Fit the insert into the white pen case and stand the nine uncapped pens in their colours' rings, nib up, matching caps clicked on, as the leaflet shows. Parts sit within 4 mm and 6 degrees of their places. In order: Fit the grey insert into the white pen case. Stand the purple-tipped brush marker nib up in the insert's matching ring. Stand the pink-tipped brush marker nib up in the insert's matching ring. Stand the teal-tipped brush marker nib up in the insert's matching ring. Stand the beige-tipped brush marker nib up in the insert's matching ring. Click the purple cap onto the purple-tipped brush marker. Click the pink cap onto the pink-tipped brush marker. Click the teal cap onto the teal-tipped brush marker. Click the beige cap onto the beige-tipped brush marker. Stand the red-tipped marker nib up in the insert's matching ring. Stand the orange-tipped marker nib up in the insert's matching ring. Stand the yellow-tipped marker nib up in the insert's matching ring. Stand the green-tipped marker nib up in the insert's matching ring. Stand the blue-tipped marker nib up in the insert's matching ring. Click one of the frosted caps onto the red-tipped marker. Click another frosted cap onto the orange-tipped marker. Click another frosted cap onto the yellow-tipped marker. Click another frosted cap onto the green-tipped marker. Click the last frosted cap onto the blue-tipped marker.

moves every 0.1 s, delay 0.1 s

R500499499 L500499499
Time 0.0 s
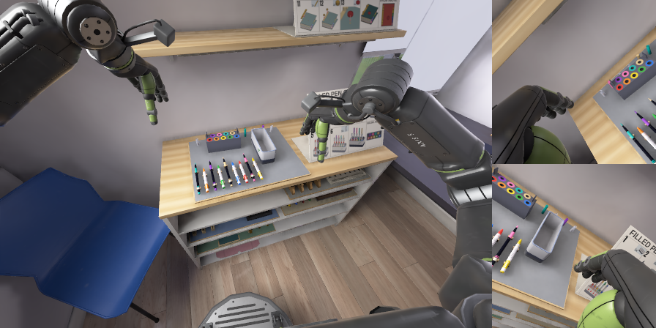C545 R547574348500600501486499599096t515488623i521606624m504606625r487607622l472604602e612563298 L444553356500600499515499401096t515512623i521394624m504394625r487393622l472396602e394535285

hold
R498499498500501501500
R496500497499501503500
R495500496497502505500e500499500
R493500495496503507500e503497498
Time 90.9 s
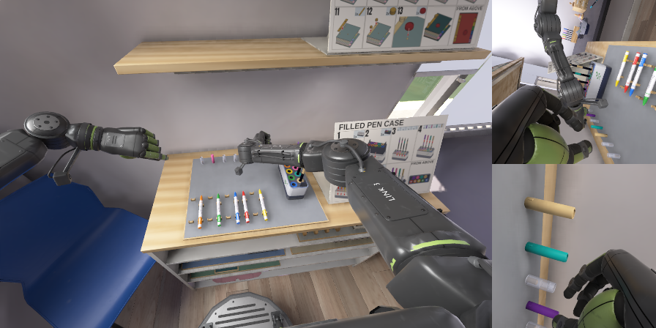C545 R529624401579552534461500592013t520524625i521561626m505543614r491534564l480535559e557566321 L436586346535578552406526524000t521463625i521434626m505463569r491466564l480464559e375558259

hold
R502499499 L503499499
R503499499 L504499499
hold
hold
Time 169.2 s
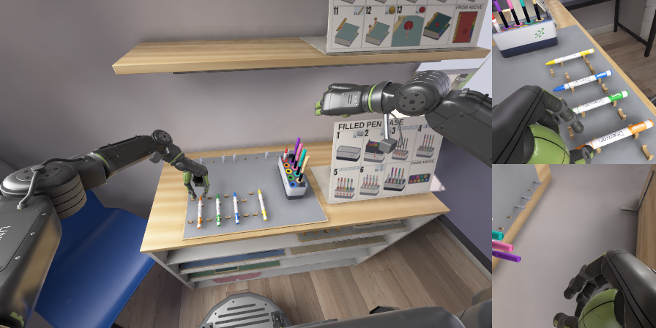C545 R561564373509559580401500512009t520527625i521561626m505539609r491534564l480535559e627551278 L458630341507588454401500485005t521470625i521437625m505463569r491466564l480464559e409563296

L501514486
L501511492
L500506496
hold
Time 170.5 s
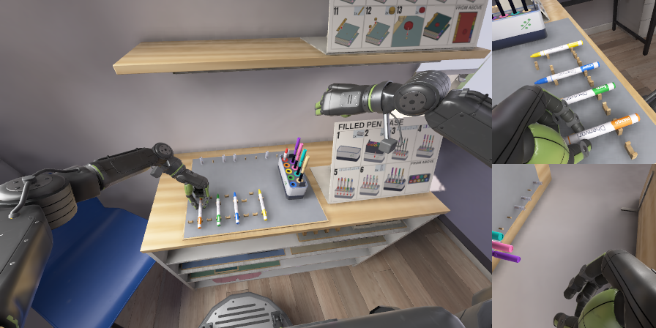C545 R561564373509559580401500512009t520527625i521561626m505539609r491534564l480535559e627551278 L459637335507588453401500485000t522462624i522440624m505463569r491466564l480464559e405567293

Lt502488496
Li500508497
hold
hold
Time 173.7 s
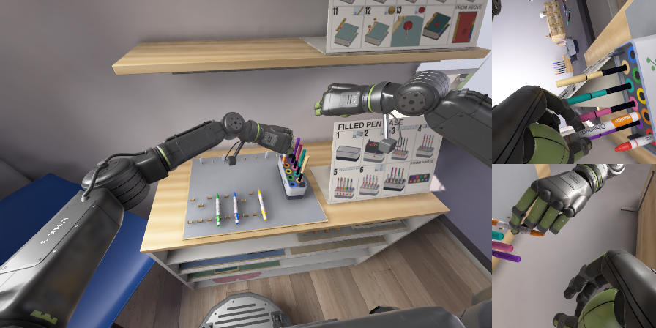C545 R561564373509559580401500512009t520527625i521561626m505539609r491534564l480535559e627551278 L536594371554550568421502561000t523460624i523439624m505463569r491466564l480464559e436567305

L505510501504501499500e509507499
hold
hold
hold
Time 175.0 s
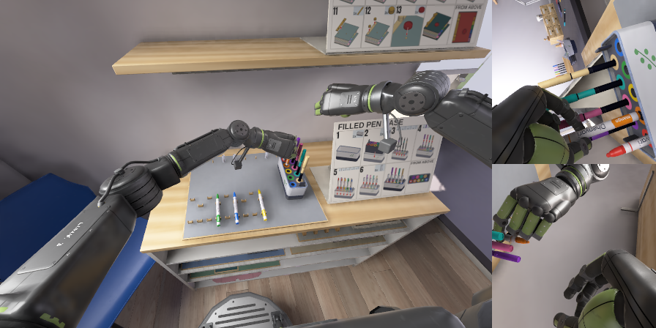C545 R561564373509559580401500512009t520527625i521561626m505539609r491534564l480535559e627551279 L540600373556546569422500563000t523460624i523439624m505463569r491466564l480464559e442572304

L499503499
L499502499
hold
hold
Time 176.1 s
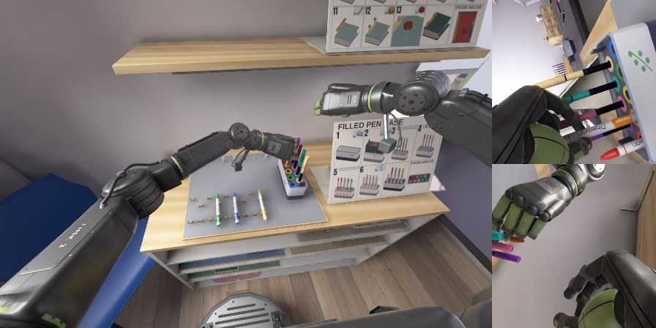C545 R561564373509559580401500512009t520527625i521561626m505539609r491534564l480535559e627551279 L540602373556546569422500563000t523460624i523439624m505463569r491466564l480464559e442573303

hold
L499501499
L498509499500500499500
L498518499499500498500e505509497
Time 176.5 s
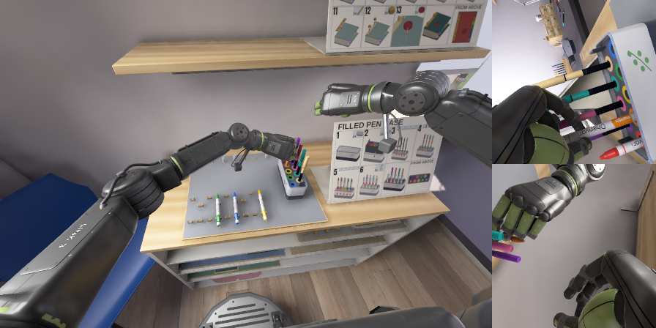C545 R561564373509559580401500512009t520527625i521561626m505539609r491534564l480535559e627551279 L539602373556546569422500563000t523460624i523439624m505463569r491466564l480464559e442573303

L498523499e506508497
L499523499e508510497
L499522498e508512496
L499518498
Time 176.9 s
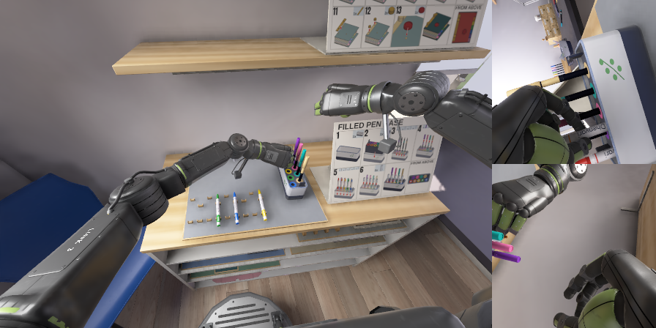C545 R561564373509559580401500512009t520527625i521561626m505539609r491534564l480535559e627551278 L539613373556546568422502563000t523460624i523439624m505463569r491466564l480464559e444578302

L499509499
hold
L499499499
hold
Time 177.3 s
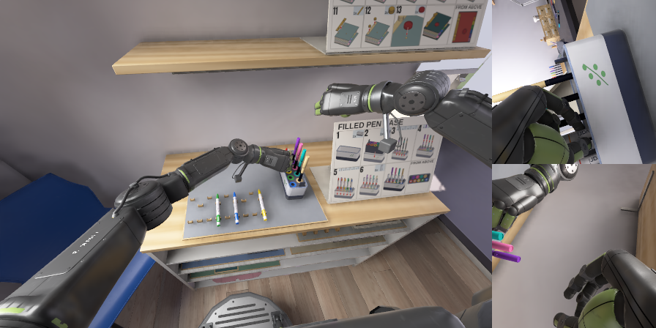C545 R561564373509559580401500512009t520527625i521561626m505539609r491534564l480535559e627551279 L539616373556546569422502563000t523460624i523439624m505463569r491466564l480464559e446581301

Lt502506500i500497500
Lt504505499
Lt505504499i500497500
Lt501505500
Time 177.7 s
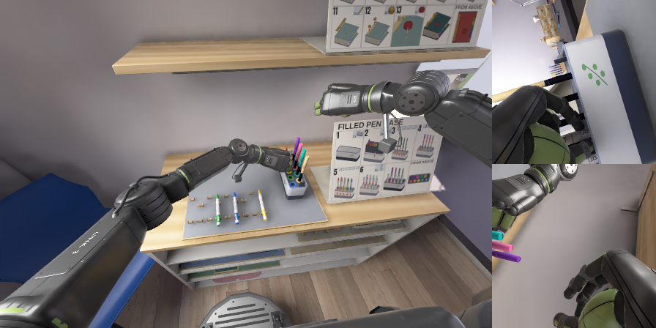C545 R561564373509559580401500512009t520527625i521561626m505539609r491534564l480535559e627551279 L539617373556546569422502563000t526464623i523436624m505463569r491466564l480464559e446581301

Lt497505501i499500500
Lt494504502
Lt495501501
Lt498500501i499501501
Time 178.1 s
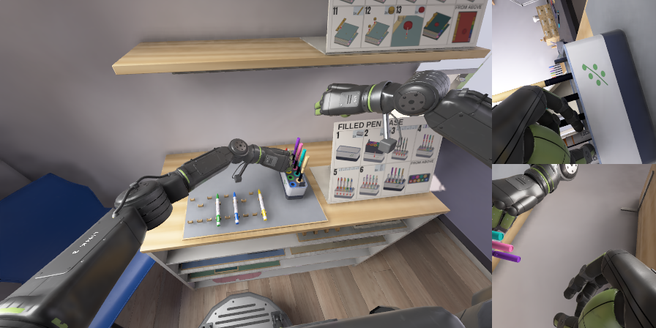C545 R561564373509559580401500512009t520527625i521561626m505539609r491534564l480535559e627551279 L539617373556546569422502563005t522469624i522436624m505463569r491466564l480464559e446581301

Li499502500
Li499501500
hold
Lt500501500i500499501
hold
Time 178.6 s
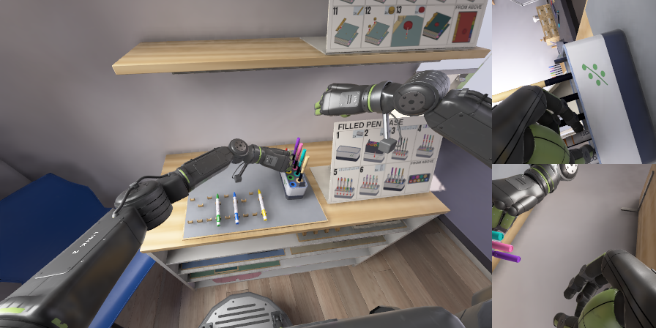C545 R561564373509559580401500512009t520527625i521561626m505539609r491534564l480535559e627551279 L539617373556546569422502563004t521469625i521437625m505463569r491466564l480464559e446581301

hold
L493493491
L486489484499499500500
L483488483493497502500
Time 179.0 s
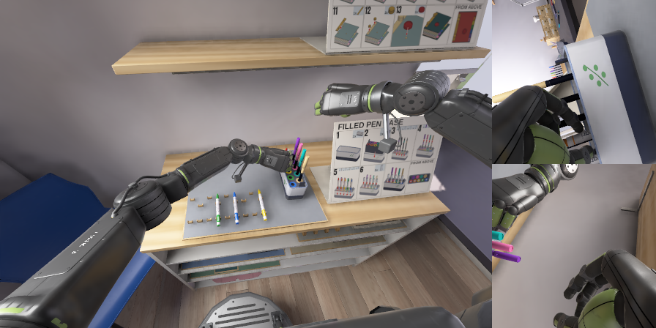C545 R561564373509559580401500512009t520527625i521561626m505539609r491534564l480535559e626551278 L538616372556546569422502563005t521470625i521436626m505463569r491466564l480464559e443580301

L485490485487494504500
L486493487480490506500
L485497489475487507500e491461510
L484499489471485509500
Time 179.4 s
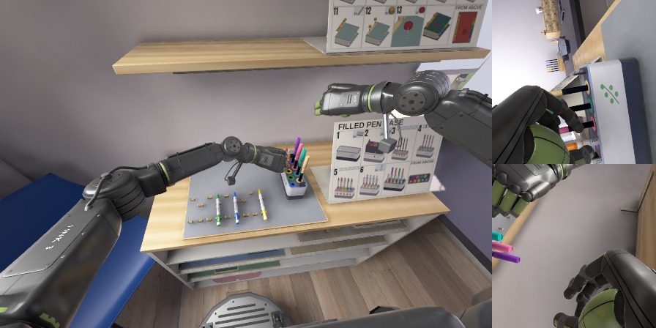C545 R561564373509559580401500512009t520527625i521561626m505539609r491534564l480535559e627551279 L532613365547561564416508554005t521470625i521436626m505463569r491466564l480464559e433572303

L482502489468483510500
L482505489466483510500
L481509490466482510500
L482512490467483510500e514489502
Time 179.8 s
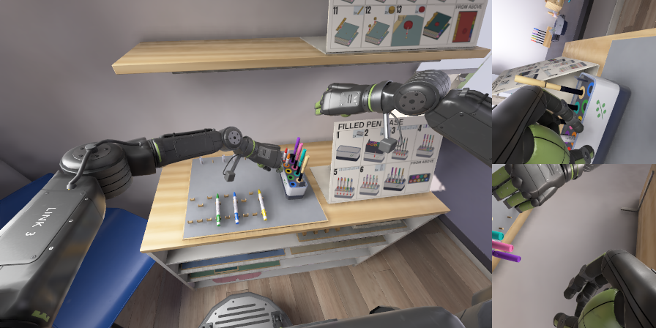C545 R561564373509559580401500512009t520527625i521561626m505539609r491534564l480535559e627551279 L524615360525589538405515527005t521470625i521436626m505463569r491466564l480464559e433557306

L483515491469484509500e517496502
L485515492473486508500e516506501
L487514493478488507500e513513500
L489513494482490506500
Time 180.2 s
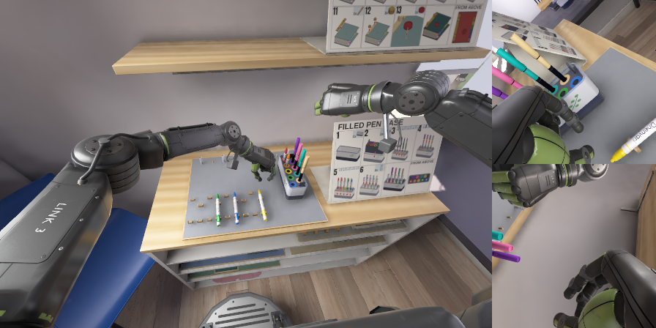C545 R561564373509559580401500512009t520527625i521561626m505539609r491534564l480535559e627551279 L516622355509600497400508498005t521470625i521436626m505463569r491466564l480464559e438555307

L490510495485492505500
L494506496491496503500
hold
L499499499500500500500
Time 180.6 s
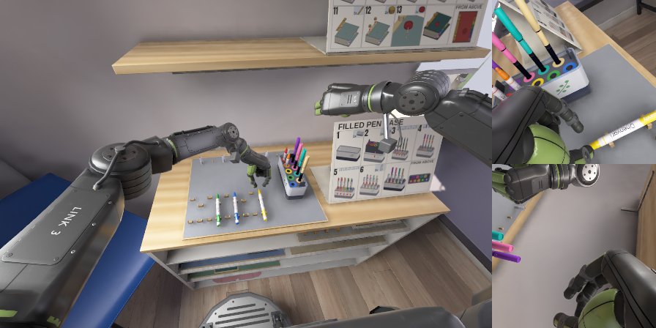C545 R561564373509559580401500512009t520527625i521561626m505539609r491534564l480535559e627551278 L512626352503597476401500486005t521470625i521436626m505463569r491466564l480464559e442559306

hold
L500499497499500500500
L501505491494500499500e507514499
L501512486487500498500e514525495
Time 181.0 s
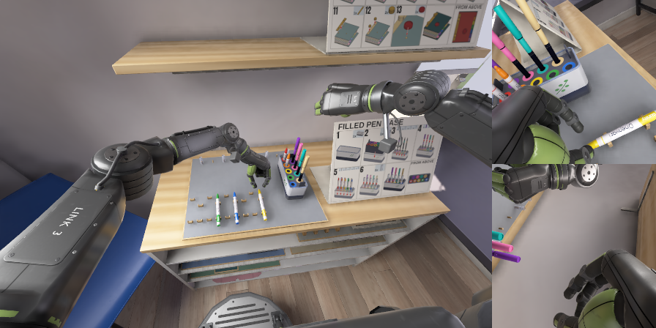C545 R561564373509559580401500512009t520527625i521561626m505539609r491534564l480535559e627551279 L512627352503597474401500486005t521470625i521436626m505463569r491466564l480464559e443559307

L501517483485500498500e518528494
L501517483486500498500e520525494
L501515486491500499500e514521494
L500512490496500499500e507515495
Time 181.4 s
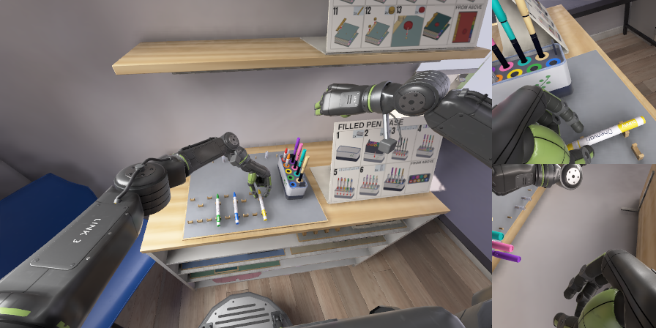C545 R561564373509559580401500512009t520527625i521561626m505539609r491534564l480535559e627551278 L513634345506589455401500485005t521470625i521436626m505463569r491466564l480464559e448570304

L499507494e503508497
hold
hold
hold
Lt500495500i500503500
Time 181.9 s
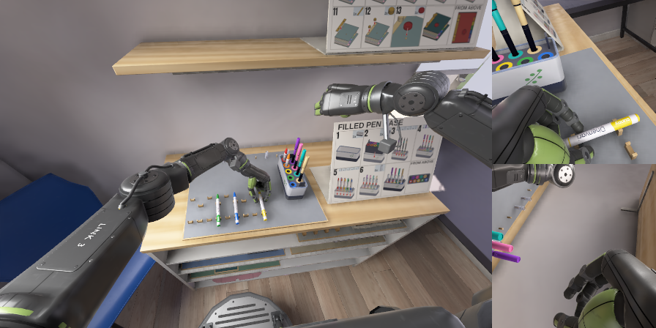C545 R561564373509559580401500512009t520527625i521561626m505539609r491534564l480535559e627551278 L514637343507588453401500486005t521470625i521436626m505463569r491466564l480464559e449574303

Lt500489498i500506498
Lt501489498i500506498
Lt501488497i500506498
Lt501487496i500506498
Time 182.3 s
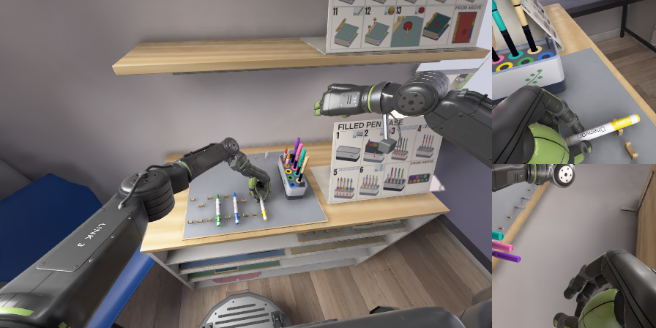C545 R561564373509559580401500512009t520527625i521561626m505539609r491534564l480535559e627551279 L514637343507588454401500486000t522463624i521440625m505463569r491466564l480464559e449574303

Lt502487495
Li500507498
hold
hold
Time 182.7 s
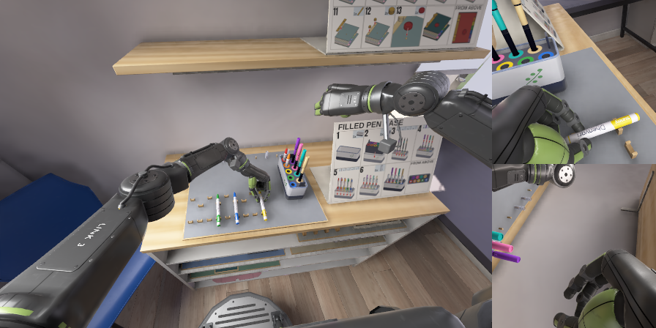C545 R561564373509559580401500512009t520527625i521561626m505539609r491534564l480535559e627551278 L513637343507588454401500486000t523461624i522439625m505463569r491466564l480464559e449574303

L500486498t501489496
L499475498502501500500
L501473501508503498500
L505477503514505496500
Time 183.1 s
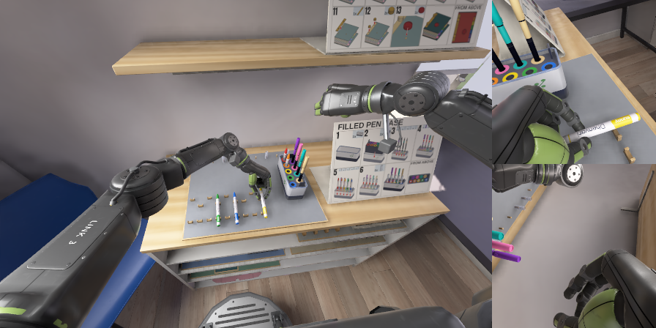C545 R561564373509559580401500512009t520527625i521561626m505539609r491534564l480535559e627551278 L513631343506589456401501487000t523460623i522438625m505463569r491466564l480464559e446572304

L508481504516507495500
L509483504516507495500
L509484504516507495500
L509484504517507495500e492491501
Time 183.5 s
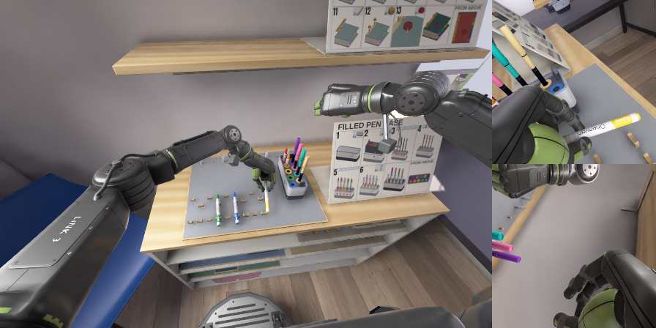C545 R561564373509559580401500512009t520527625i521561626m505539609r491534564l480535559e627551278 L517623346509597477400509497000t523460623i522438625m505463569r491466564l480464559e440568305

L508484504517507495500e492490501
L508485504517507495500
L509484504517507494500
L508485504516507494500
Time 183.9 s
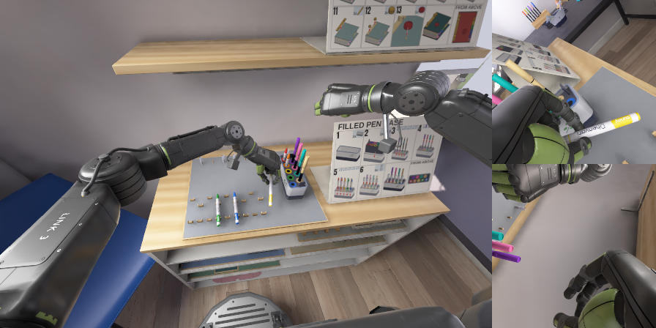C545 R561564373509559580401500512009t520527625i521561626m505539609r491534564l480535559e627551279 L522617350515599501402515511000t523460623i522438625m505463569r491466564l480464559e436564305

L508485504516507495500
L509485505517507495500
L508485505517507495500
L508486504516506495500
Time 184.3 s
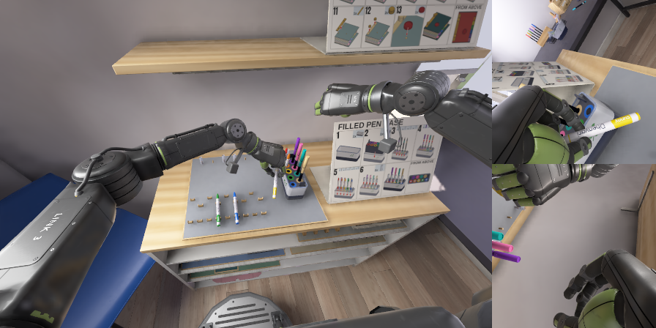C545 R561564373509559580401500512009t520527625i521561626m505539609r491534564l480535559e627551279 L526611353523594523405517526000t523460623i522438625m505463569r491466564l480464559e434563305

L508486504516506495500
L508486505517507495500e499500500
L508486505517507495500
L508486505517507495500
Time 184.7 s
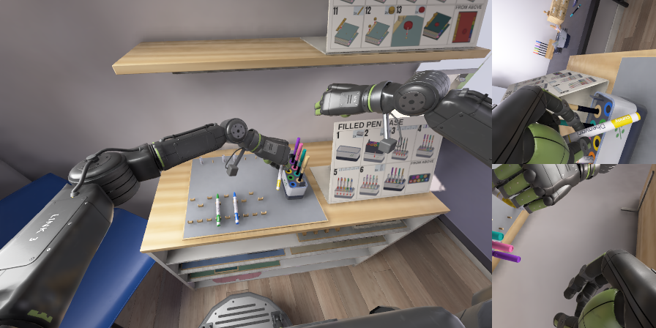C545 R561564373509559580401500512009t520527625i521561626m505539609r491534564l480535559e627551279 L530605357533584542409516539000t523460623i522438625m505463569r491466564l480464559e433563305

L508486505517507495500
L508486505516507495500
L508486506516507495500
L508487506517507495500
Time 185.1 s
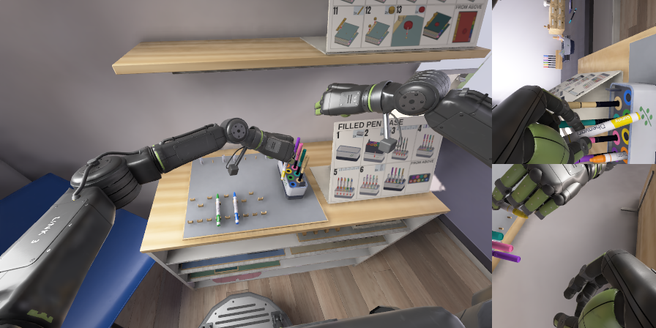C545 R561564373509559580401500512009t520527625i521561626m505539609r491534564l480535559e627551279 L534599360543570557415510551000t523460623i522438625m505463569r491466564l480464559e432566304

L508487506517507495500
L508490505516506495500
L506501504513505496500e506513497
L504511502509504497500
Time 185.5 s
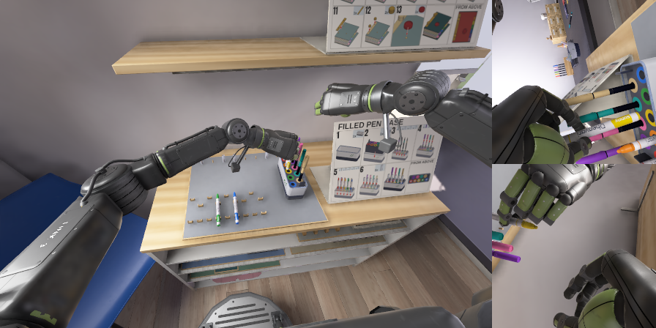C545 R561564373509559580401500512009t520527625i521561626m505539609r491534564l480535559e627551279 L538594363552553566420503560000t523460623i522438625m505463569r491466564l480464559e434570303

L501509501505502498500
hold
hold
hold
L500500499
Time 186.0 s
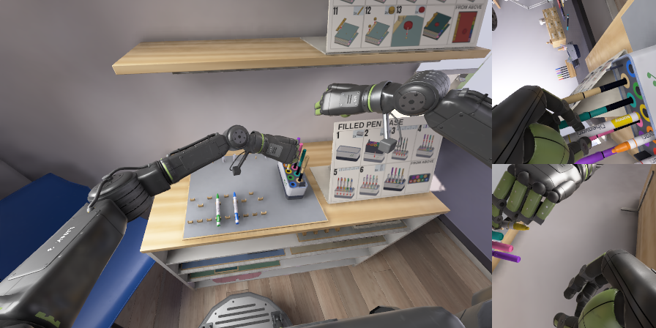C545 R561564373509559580401500512009t520527625i521561626m505539609r491534564l480535559e627551279 L539597364556546569422500563000t523460623i522438625m505463569r491466564l480464559e435575302

L501502499
L502504498
L501504498
L500504499
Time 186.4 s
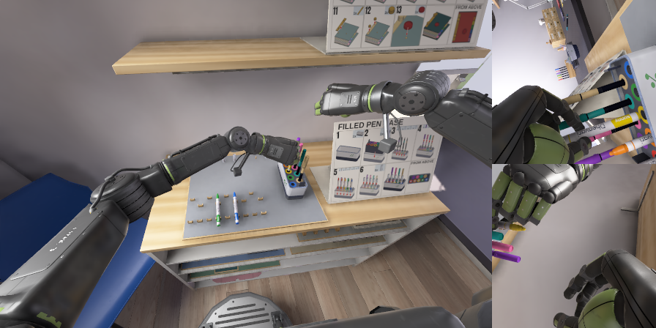C545 R561564373509559580401500512009t520527625i521561626m505539609r491534564l480535559e627551279 L540599364556546569423500563000t523460623i522438625m505463569r491466564l480464559e436576302

L499504499
L499504499
L499503499
L499502499
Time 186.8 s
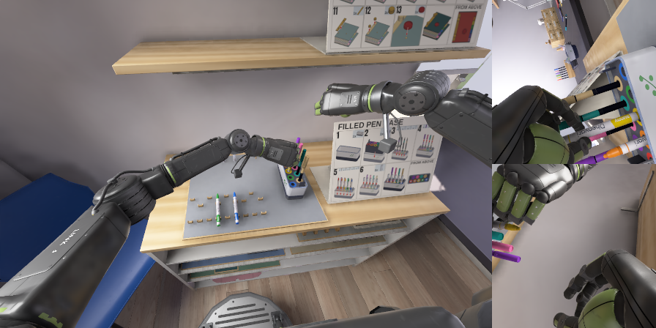C545 R561564373509559580401500512009t520527625i521561626m505539609r491534564l480535559e627551279 L540601365556546569422500563000t523460623i522438625m505463569r491466564l480464559e437577302

L499499499
hold
hold
hold
hold
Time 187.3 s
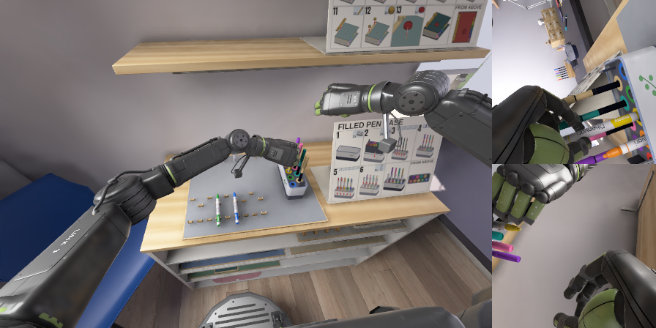C545 R561564373509559580401500512009t520527625i521561626m505539609r491534564l480535559e627551279 L540601365556546569422500563000t523460623i522438625m505463569r491466564l480464559e437577302

hold
L499495498
L499492498
L499493499
hold
